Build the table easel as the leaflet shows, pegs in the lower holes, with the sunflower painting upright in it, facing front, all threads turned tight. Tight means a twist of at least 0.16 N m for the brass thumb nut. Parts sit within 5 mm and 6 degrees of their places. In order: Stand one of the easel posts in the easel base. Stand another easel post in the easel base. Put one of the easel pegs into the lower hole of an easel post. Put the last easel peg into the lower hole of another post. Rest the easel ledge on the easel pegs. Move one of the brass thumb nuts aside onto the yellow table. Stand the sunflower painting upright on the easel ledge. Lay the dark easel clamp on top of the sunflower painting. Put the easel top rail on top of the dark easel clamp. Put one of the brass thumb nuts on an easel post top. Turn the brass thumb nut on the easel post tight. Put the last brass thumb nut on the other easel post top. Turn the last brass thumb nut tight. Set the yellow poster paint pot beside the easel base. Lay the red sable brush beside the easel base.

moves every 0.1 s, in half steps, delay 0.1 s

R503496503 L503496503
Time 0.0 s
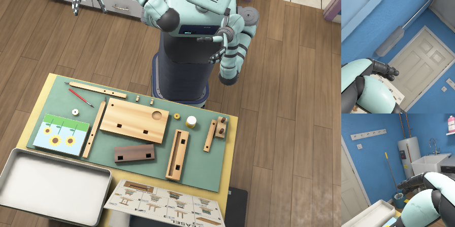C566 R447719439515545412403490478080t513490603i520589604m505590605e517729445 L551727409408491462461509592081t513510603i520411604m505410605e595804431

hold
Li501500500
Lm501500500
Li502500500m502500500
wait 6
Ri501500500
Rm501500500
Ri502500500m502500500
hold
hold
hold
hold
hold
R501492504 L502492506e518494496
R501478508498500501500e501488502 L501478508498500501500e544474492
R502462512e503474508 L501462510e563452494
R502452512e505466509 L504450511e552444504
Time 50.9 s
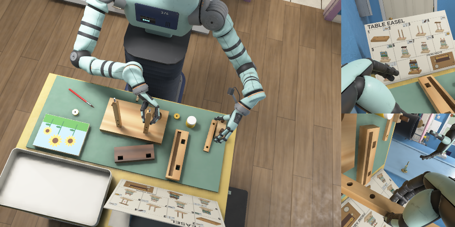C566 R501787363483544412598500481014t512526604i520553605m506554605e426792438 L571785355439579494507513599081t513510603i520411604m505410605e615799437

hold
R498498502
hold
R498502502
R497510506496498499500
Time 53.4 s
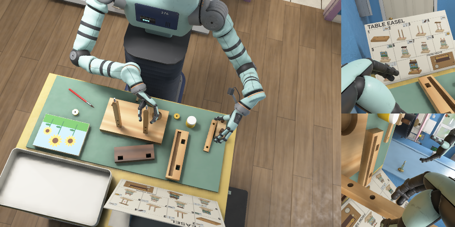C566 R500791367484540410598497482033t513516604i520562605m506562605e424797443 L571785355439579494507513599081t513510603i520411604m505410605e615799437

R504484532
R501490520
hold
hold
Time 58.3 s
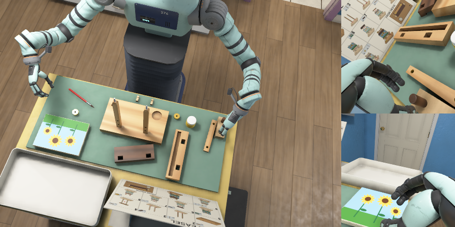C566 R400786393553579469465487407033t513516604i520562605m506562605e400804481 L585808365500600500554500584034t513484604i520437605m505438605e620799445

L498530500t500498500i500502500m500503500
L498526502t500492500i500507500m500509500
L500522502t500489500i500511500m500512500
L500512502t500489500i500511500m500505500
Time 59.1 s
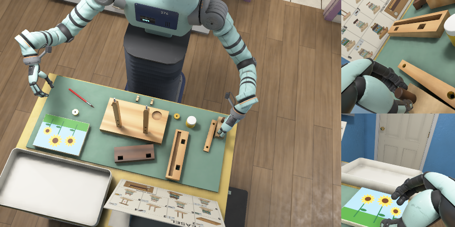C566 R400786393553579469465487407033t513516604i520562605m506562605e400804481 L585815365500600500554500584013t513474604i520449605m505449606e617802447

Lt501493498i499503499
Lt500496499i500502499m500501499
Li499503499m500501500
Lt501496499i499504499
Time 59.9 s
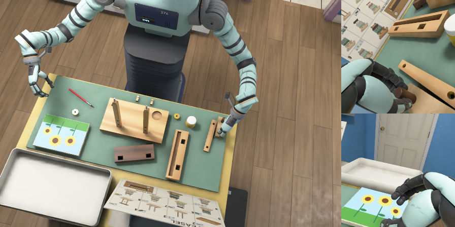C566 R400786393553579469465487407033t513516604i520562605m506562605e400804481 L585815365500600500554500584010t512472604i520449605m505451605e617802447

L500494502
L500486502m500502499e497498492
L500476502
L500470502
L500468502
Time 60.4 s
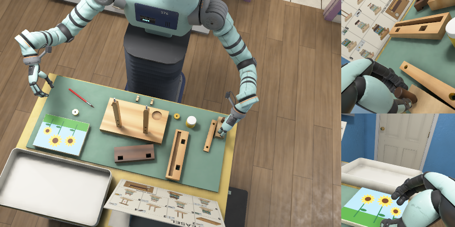C566 R400786393553579469465487407033t513516604i520562605m506562605e401804481 L585812365500600500554500584009t513472604i520449605m505452604e618801445

L500468502
L500472502
L500482502
hold
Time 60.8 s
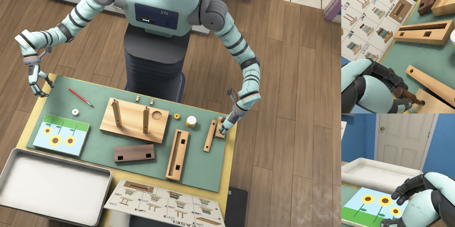C566 R400786393553579469465487407033t513516604i520562605m506562605e401804481 L585806365500600500554500584009t513472604i520449605m505452604e621797444

hold
hold
L477494507493506495500e488512498
L449492513486512490500
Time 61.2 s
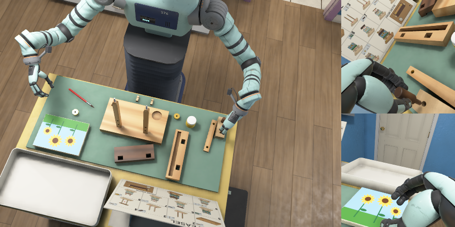C566 R400786393553579469465487407033t513516604i520562605m506562605e401804481 L583806365501600498555501583009t513472604i520449605m505452604e620798444

L426488518480518489500
L412488522478522485500i499505498e472524490
L409488525475522483500t501493498m500502499e466524485
L408488523476524485500t501494499e463522483
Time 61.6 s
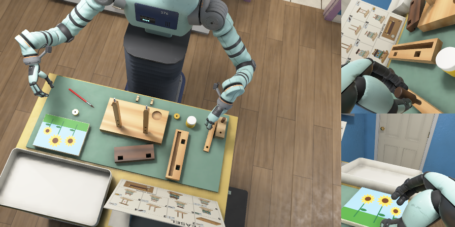C566 R400786393553579469465487407033t513516604i520562605m506562605e400804480 L563804370512597478569508572009t513472604i520450605m505452604e614803442

R502496502 L406486523476524485500t502493499e459520479
L408488523476524485500e457520478
L408490523476524485500e454518476
L407492525475524483500t501494498e450518477
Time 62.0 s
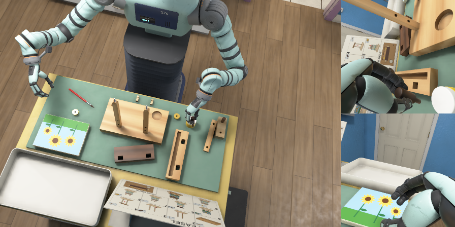C566 R400786393553579469465487407033t513516604i520562605m506562605e400804480 L545802373517590460581510558009t513472605i520450605m506452604e605807437

L407494525475524483500i500504499
L404496523476524485500t500495498
L404498523476524485500
L405500525476524485500t501493498i499505499
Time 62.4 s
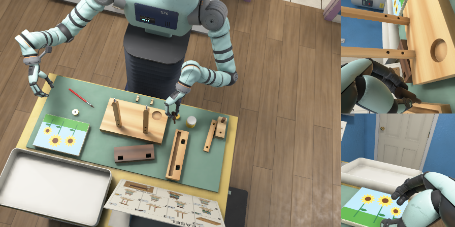C566 R400786393553579469465487407033t513516604i520562605m506562605e401804481 L521801379519576438592508539009t513473604i521450605m506452604e593810432

L405502525476524485500t501491498i499506499m499503499
L404504523476524485500t502490497i498506498
L404504523476524485500i498507498
L406504523476524485500t501492498i498506498m500502499
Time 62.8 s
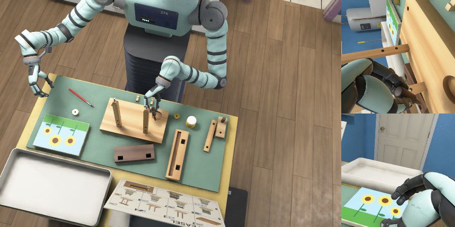C566 R400786393553579469465487407033t513516604i520562605m506562605e401804481 L499802383515561422598502521008t513472604i520449606m505453604e580811427

L414504522478524485500t501494498
L426506518478524485500t501495499i499505498m501501500
L443508514476524485500
L459510512476524485500t501495499e496474468
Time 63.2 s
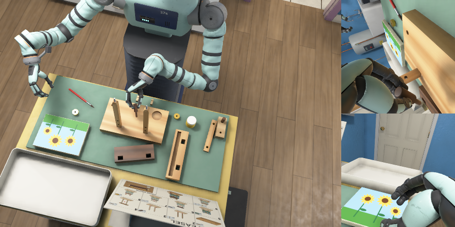C566 R399786393553579469465487407033t513516604i520562605m506562605e401804481 L484803387507544410600493504009t513472604i520449605m505453604e571808422

L471512508478522485500
L478514505477522483500m499500500
L485514506477524483500t500496499i500504499m500499500
L489514506477524483500
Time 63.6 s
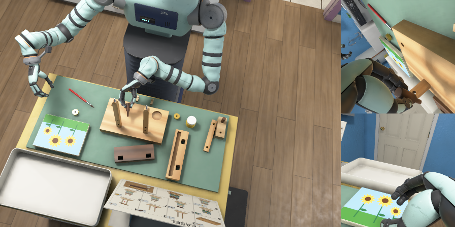C566 R400786393553579469465487407033t513516604i520562605m506562605e400804480 L479806388497529404598481492009t513473604i520449605m505452604e572803416

L491514505476524485500
L494514503476524485500t501497499i499504499
L494514501477524483500
L492514499477522483500
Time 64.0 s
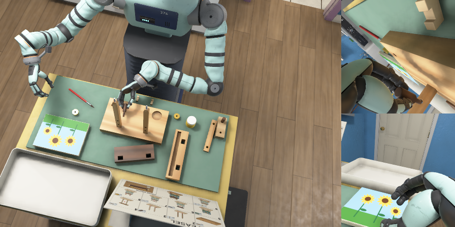C566 R400786393553579468465487407033t513516604i520562605m506562605e400804481 L476809388482512402592466479010t513473604i521450605m505451605e575797412

L492510489484516488500
L493504479491510495500
L498498484496504499500t501495499m500501500
hold
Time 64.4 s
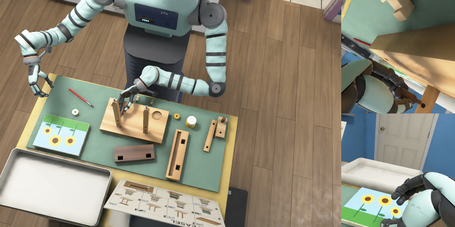C566 R400786393553579469465487407033t513516604i520562605m506562605e400804481 L474811385475504403588459475010t513473604i520450605m505451605e576793409

Li499504499
hold
hold
Lt501496499
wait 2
L504498501
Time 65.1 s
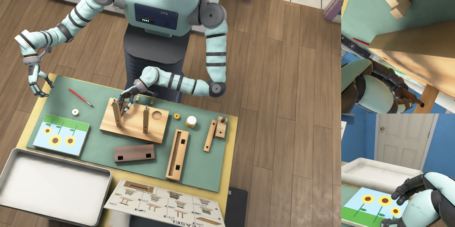C566 R400786393553579469465487407033t513516604i520562605m506562605e400804481 L474811385475504403588459475010t513473604i520450606m505452605e576793409

hold
Li499503499
hold
L500496500
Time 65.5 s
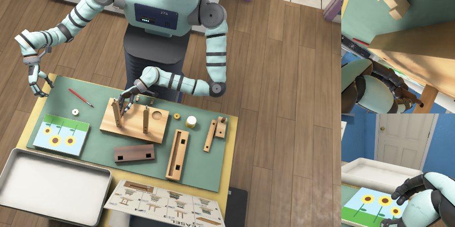C566 R400786393553579469465487407033t513516604i520562605m506562605e400804481 L474811385475504403588459475010t513473604i520449606m505452605e576793409

L500494498496500501500
L502494498
hold
hold
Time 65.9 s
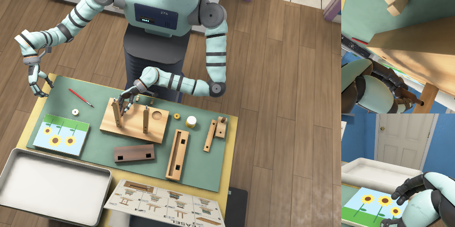C566 R400786393553579469465487407033t513516604i520562605m506562605e400804481 L474810384475503403588459476010t513473604i520449606m505452605e576793408

hold
L502498498
L501498496
L501498496500498500500
L499498494
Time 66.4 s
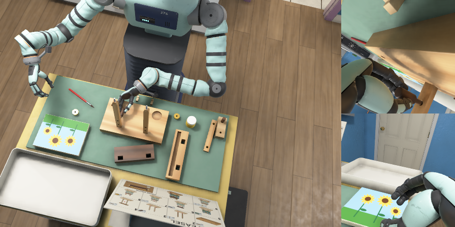C566 R400786393553579469465487407033t513516604i520562605m506562605e400804481 L474811383475503403588459476010t513473604i520449606m505452605e576792408

L499496494
L501496494e499488492
hold
hold
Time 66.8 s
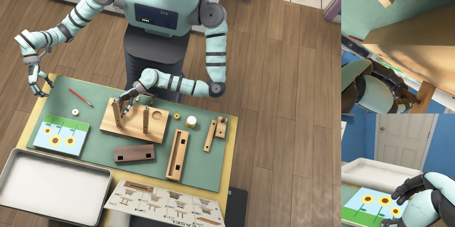C566 R400786393553579468465487407033t513516604i520562605m506562605e400804481 L473811382476503403588459477010t513473604i520449606m505452605e575791407

hold
L499496492
L498496482
L497498480500498500500
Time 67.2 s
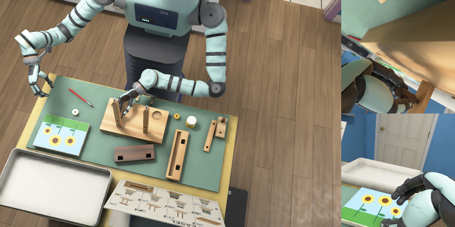C566 R400786393553579468465487407033t513516604i520562605m506562605e400804481 L473811380476503403588459477010t513473604i520449606m505452605e575790407

L498498482
hold
L502496498t501497499
Lt500499500i500501500
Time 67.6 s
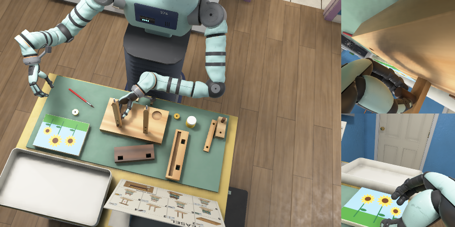C566 R400786393553579468465487407033t513516604i520562605m506562605e400804481 L472811377476503403588459477010t513473604i520449606m505452605e574790406

Lt500501500i500499500m500499500
Lt500501500i500498500m500498500
Lt500502500i500498500m500497500
Lt500503500i500497500m500497500
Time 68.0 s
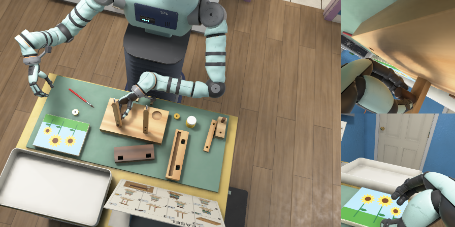C566 R400786393553579469465487407033t513516604i520562605m506562605e400804481 L472811377476503403588459477014t513475605i520447606m505450605e574790406

Lt500506500i500494500m500493500
Lt500507500i500492500m500491501
hold
L502498502m500495500
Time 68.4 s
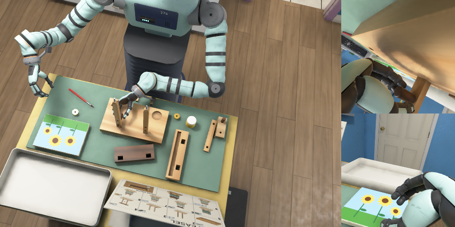C566 R400786393553579469465487407033t513516604i520562605m506562605e400804481 L472811377476503403588459477027t512481605i520440606m506442605e574790406

hold
hold
L503496506
L507496519
L509498533
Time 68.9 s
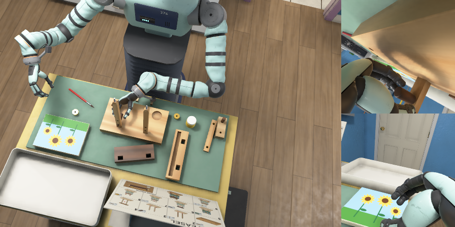C566 R400786393553579469465487407033t513516604i520562605m506562605e400804481 L472811378476503403588459477030t512482604i520439606m506440605e574790407

L509496539
L509496537
L507498523
hold
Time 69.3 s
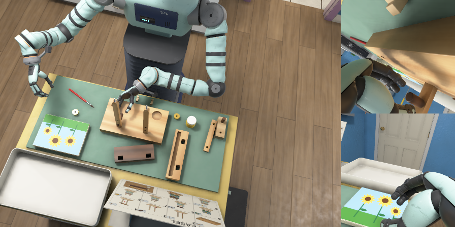C566 R400786393553579468465487407033t513516604i520562605m506562605e400804481 L474811386476503403588459477030t512482605i520439606m506440605e575794409

hold
hold
L508488501515492504500t500502500i500498499m500498500
L514478502527486508500
